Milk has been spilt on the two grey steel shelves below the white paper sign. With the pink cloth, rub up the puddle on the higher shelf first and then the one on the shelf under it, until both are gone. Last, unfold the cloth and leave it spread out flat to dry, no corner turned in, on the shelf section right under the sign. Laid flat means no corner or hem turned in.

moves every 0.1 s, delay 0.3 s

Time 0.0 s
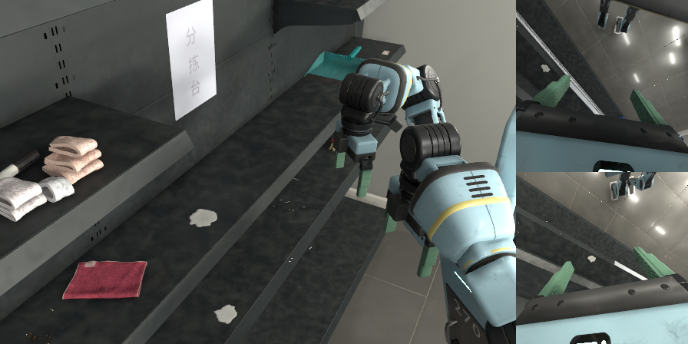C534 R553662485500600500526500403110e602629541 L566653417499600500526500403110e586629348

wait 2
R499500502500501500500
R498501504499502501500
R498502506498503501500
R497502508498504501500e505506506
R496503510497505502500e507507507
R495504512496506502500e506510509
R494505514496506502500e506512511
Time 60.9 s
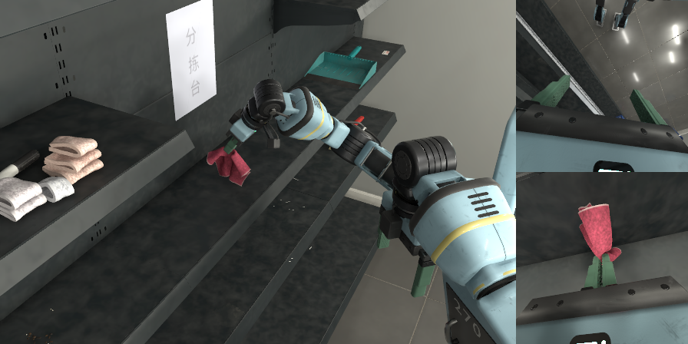C534 R481676541452583528450500413004e567674547 L561653406499600500526500403110e588629340

R484538486499500499500
R489528483
R493524486
R496522492
R498519496
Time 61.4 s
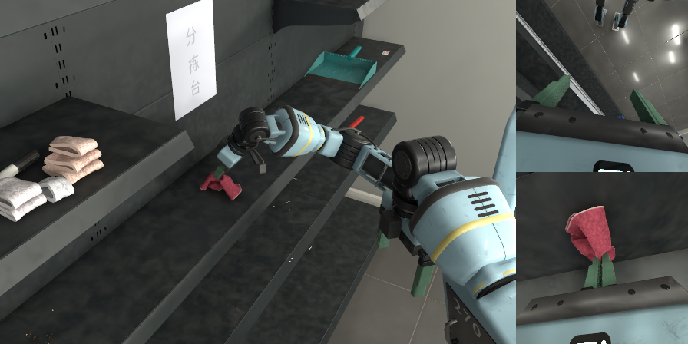C534 R473695536454585527450500413004e565677547 L561653406499600500526500403110e588629340

R499514498
R500508499
hold
hold
hold
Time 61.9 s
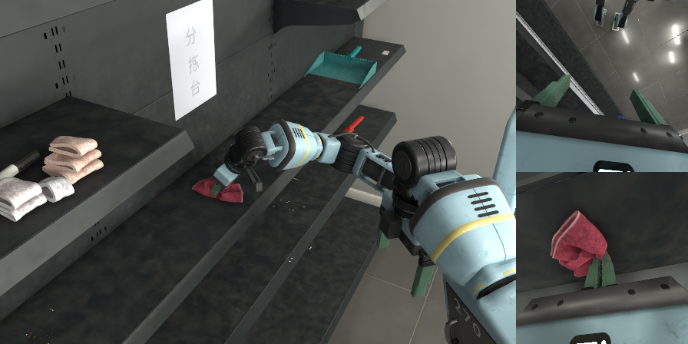C534 R471705533454585526450500413004e565680546 L561653406499600500526500403110e588629340

R501501504
R505501510
R508501514
R508501516
R508501516
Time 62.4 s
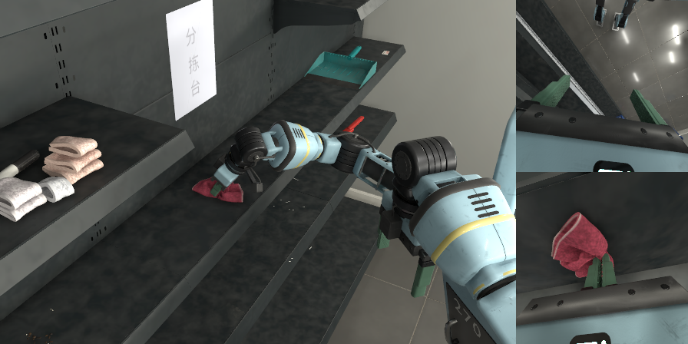C534 R471705534454585526450500413004e565680547 L561653406499600500526500403110e588629340

R508501516
R508501515
R508501515
R506501512
hold
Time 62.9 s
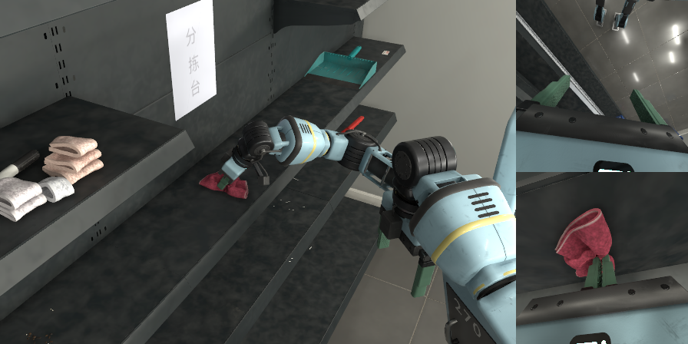C534 R476705542454585526450500413004e571681551 L561653406499600500526500403110e588629340

hold
hold
hold
R501489501
R502476503
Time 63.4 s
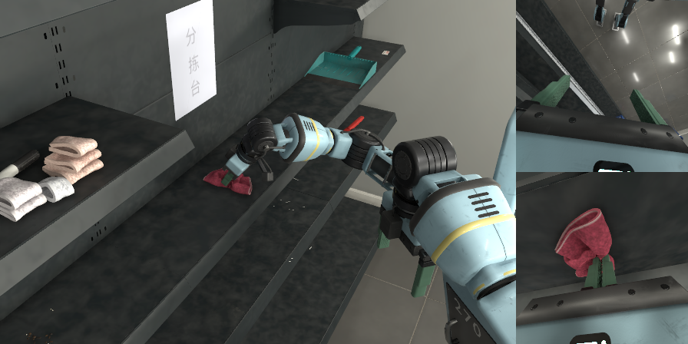C534 R478706546454585526450500413004e574681553 L561653406499600500526500403110e588629340

R504462504
R505454505
R507455506
R507463506
R506473506
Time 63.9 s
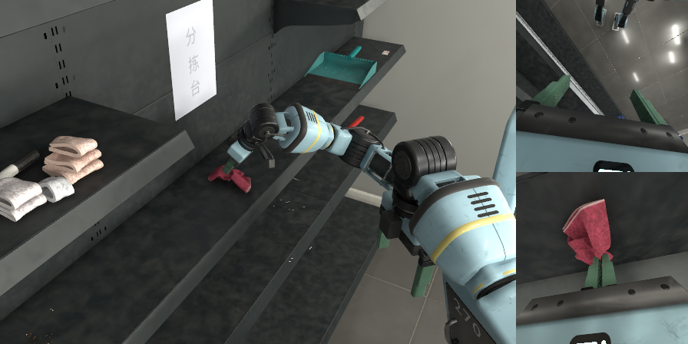C534 R480693547454585526450500413004e573680552 L561653406499600500526500403110e588629340

R504481504
R502490502
hold
hold
hold
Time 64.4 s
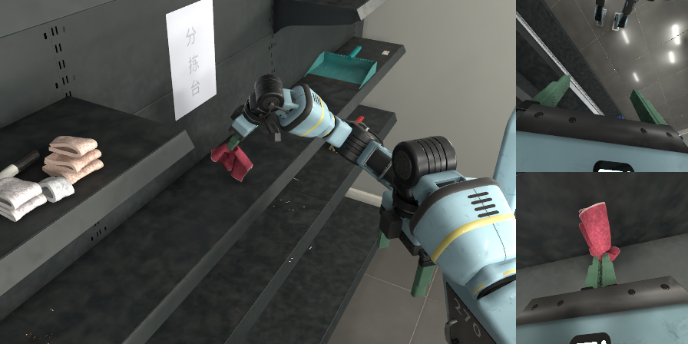C534 R483677550454585526450500413004e570675549 L561653406499600500526500403110e588629340

hold
R500500500
hold
hold
hold
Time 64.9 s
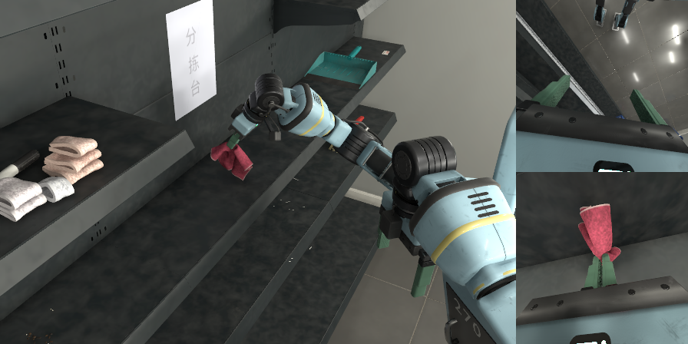C534 R483677550454585526450500413004e569675549 L561653406499600500526500403110e588629340

hold
hold
hold
hold
hold
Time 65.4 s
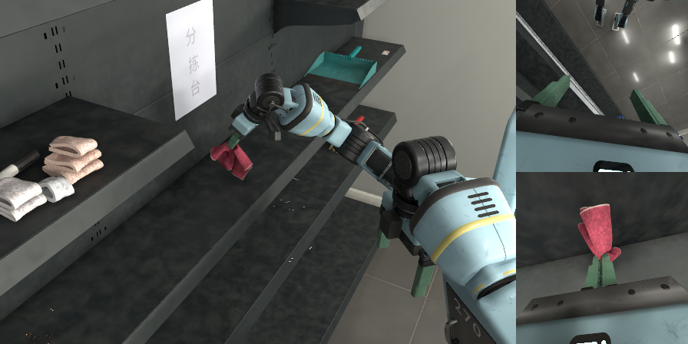C534 R483677550454585526450500413004e569675549 L561653406499600500526500403110e588629340

hold
hold
hold
hold
hold
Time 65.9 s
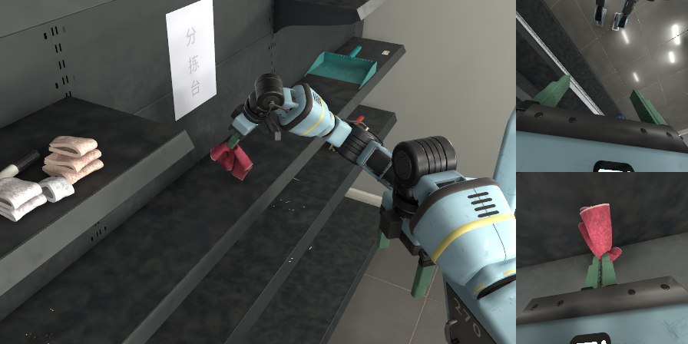C534 R483677550454585526450500413004e569675549 L561653406499600500526500403110e588629340

hold
hold
hold
hold
hold
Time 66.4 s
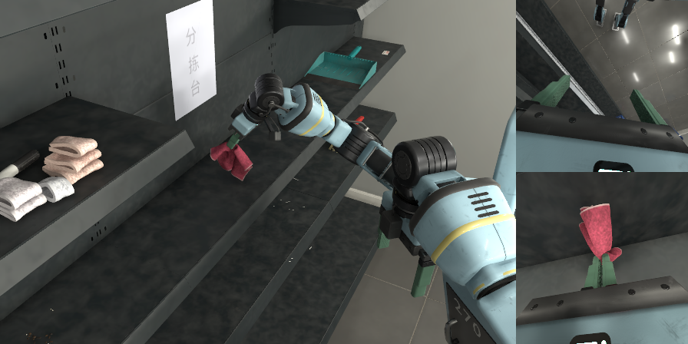C534 R483677550454585526450500413004e569675549 L561653406499600500526500403110e588629340

hold
hold
hold
hold
hold
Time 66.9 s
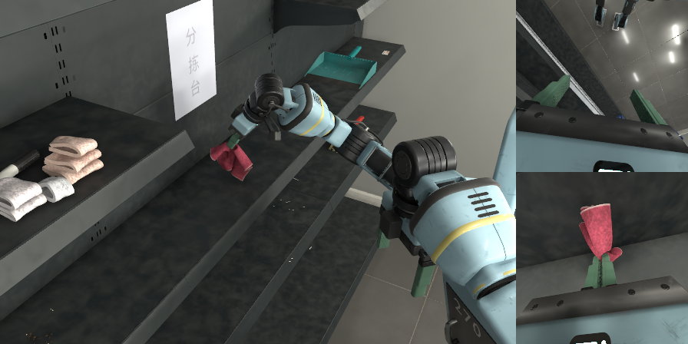C534 R483677550454585526450500413004e569675549 L561653406499600500526500403110e588629340

hold
hold
hold
hold
hold
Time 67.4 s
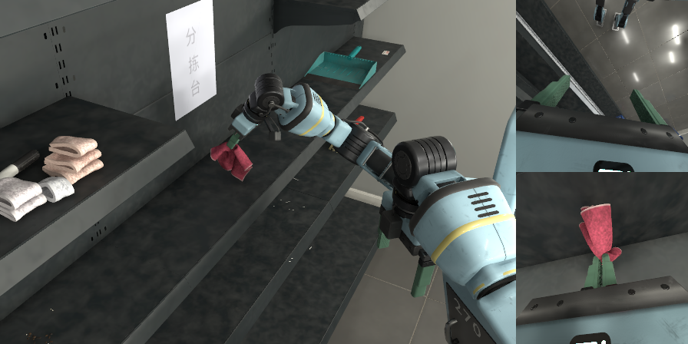C534 R483677550454585526450500413004e569675549 L561653406499600500526500403110e588629340

hold
hold
hold
hold
R496504495
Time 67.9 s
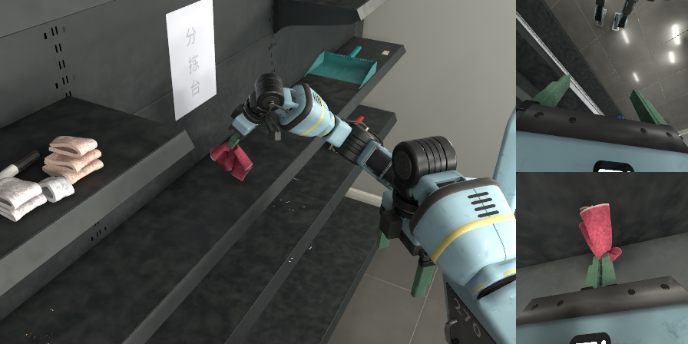C534 R483677550454585526450500413004e569675549 L561653406499600500526500403110e588629340

R492509490
R488515484
R486518481
R487520480
R487520479
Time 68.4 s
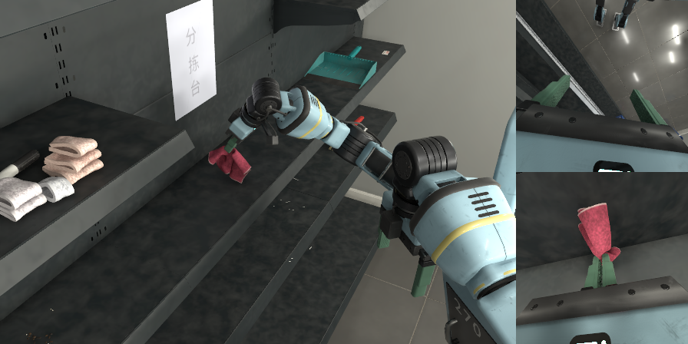C534 R480680547454585526450500413004e568675548 L561653406499600500526500403110e588629340

R487521479
R487521480
R488522481
R490524482e495502496
R492523486
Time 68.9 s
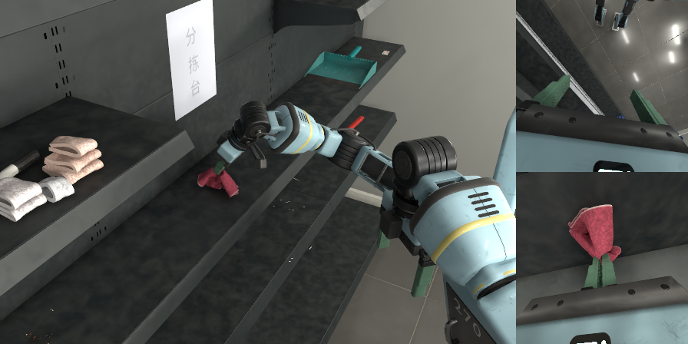C534 R473691536454585527450500413004e564677545 L561653406499600500526500403110e588629340

R495520490
R497517493
R498513496
R499507498
R500503500500500499500
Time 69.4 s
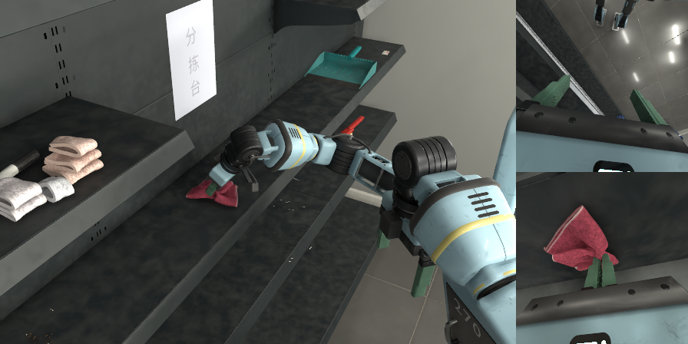C534 R468703528454585527450500413004e561679543 L561653406499600500526500403110e588629340

hold
hold
R500500500500500500530
hold
hold
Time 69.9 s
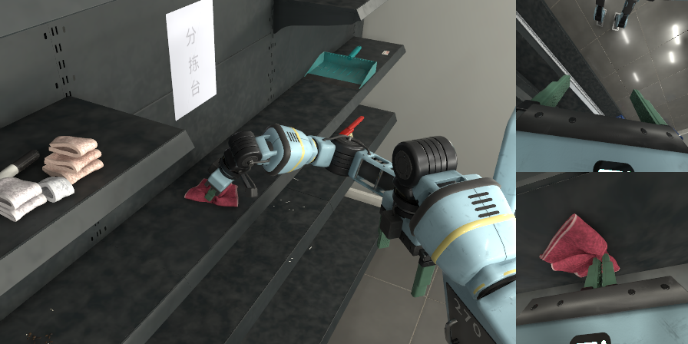C534 R468705528455585526450500413004e561680543 L561653406499600500526500403110e588629340

hold
hold
hold
R501489502499501500524
R502479504499502500500
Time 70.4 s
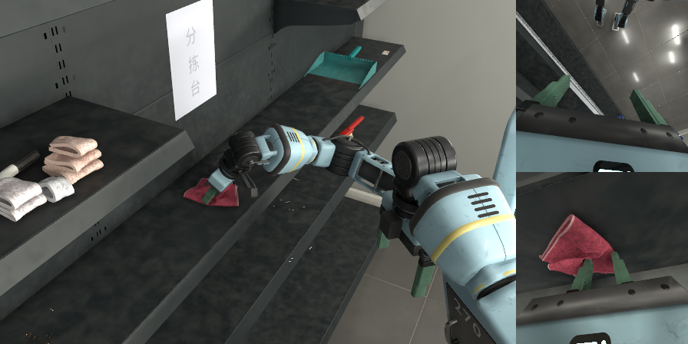C534 R468705528454585526450500413034e561680543 L561653406499600500526500403110e588629340

R503479505496507499500
R503486506493513498500
R503492506491515498500
R503496506491515497500
R503498506491515497500
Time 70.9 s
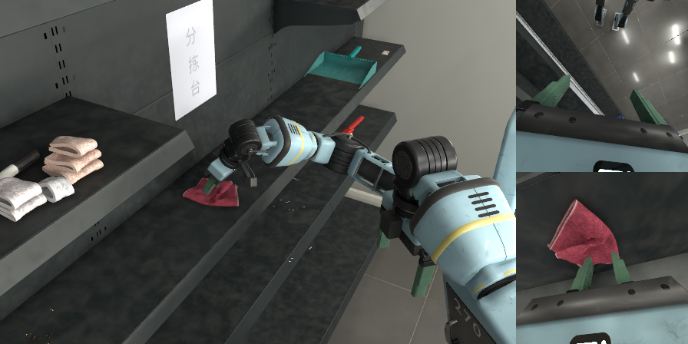C534 R469698529457587526444497417034e560679542 L561653406499600500526500403110e588629340

R503499505491515497500
R503500505491515497500
R503500505491515497500
R503500505491515498500
R503500505491515498500
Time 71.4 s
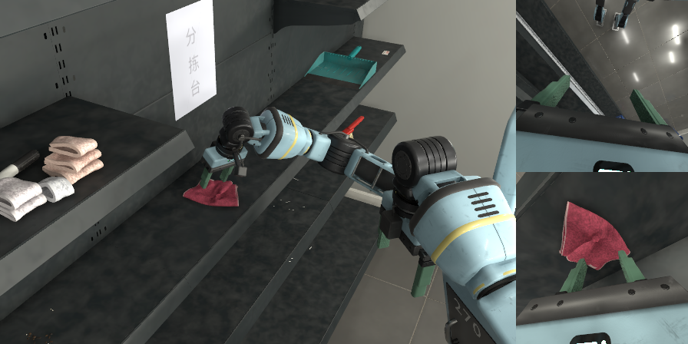C534 R471697532469593521422488438058e557677539 L561653406499600500526500403110e588629340

R503501505491514497500
R503501505491514497500
R503500505491515497500
R502500505491515497500
R502500505492515497500
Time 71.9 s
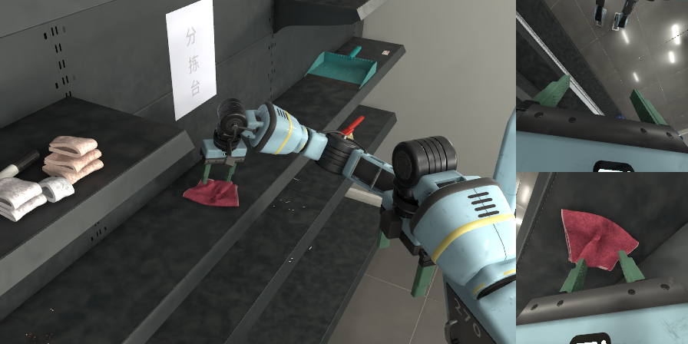C534 R472697535478597512408483465058e554676537 L561653406499600500526500403110e588629340

R503500504492515497500
R502500504491515498500
R502500505491515498500
R503500505491514497500
R502501504491514497500
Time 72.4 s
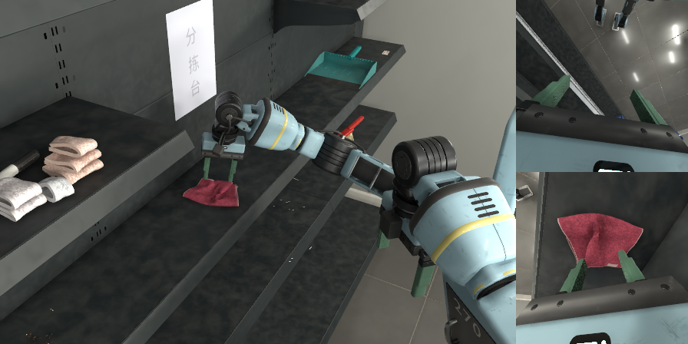C534 R474697537485599501401485496058e553674534 L561653406499600500526500403110e588629340

R502501504491515497500
R502502504491515497500
R502503504491515497500
R501506504491514497500
R501511504493512498500
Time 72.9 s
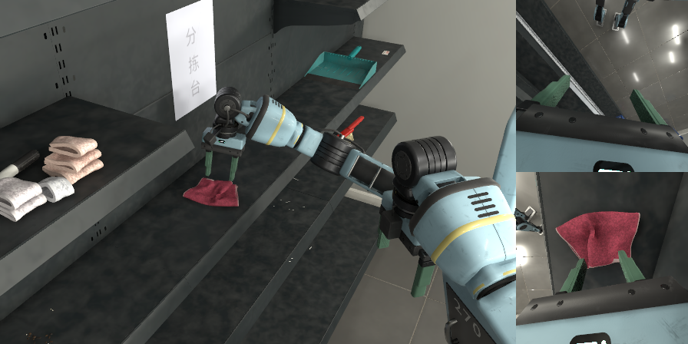C534 R475697540488598487404492526058e551673533 L561653406499600500526500403110e588629340

R501517503495509499500
R500519502
R500517501499501500500
R500510499
hold
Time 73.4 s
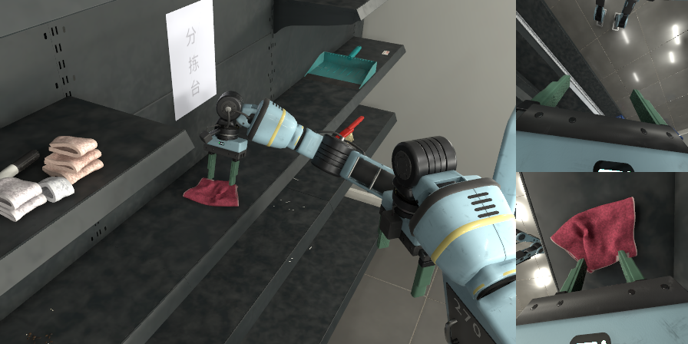C534 R476703542488597477412500547058e552676534 L561653406499600500526500403110e588629340

hold
hold
hold
R500502501
hold
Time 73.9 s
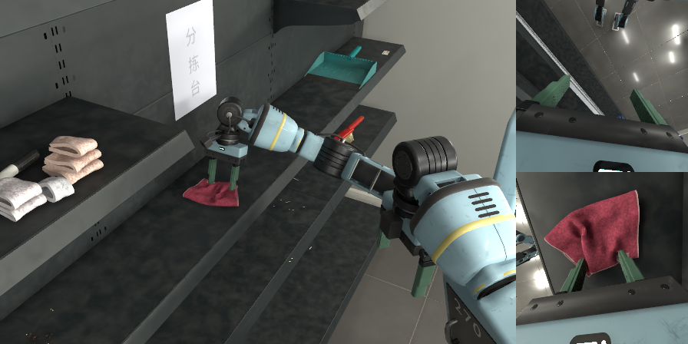C534 R476706542487596477412500547058e553678536 L561653406499600500526500403110e588629340

R500503501
hold
hold
R501503499500500499540
R503503497500500499540
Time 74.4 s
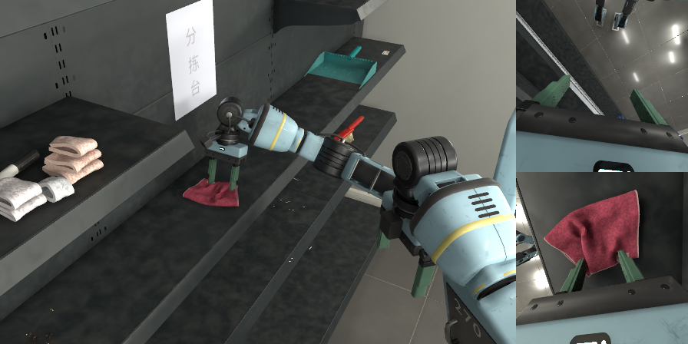C534 R476707542487596477412500547058e553678536 L561653406499600500526500403110e588629340

R503503496501500500540
R503503497501500500533
R503503496
R503503496
hold
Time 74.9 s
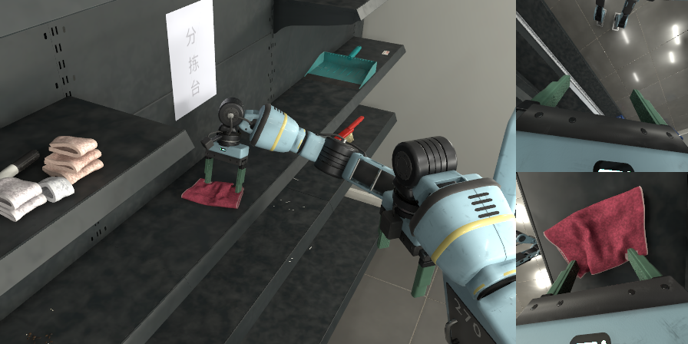C534 R477706540488597477412500547096e554679537 L561653406499600500526500403110e588629340

R501502499
R501497499
R500491500
R499484500
R500482500
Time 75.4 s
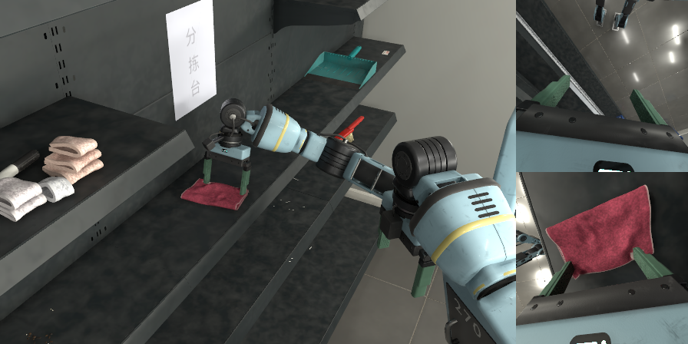C534 R478706539488597477412500547108e556680538 L561653406499600500526500403110e588629340

R501488500
R500496500
hold
hold
R500499500502496501460
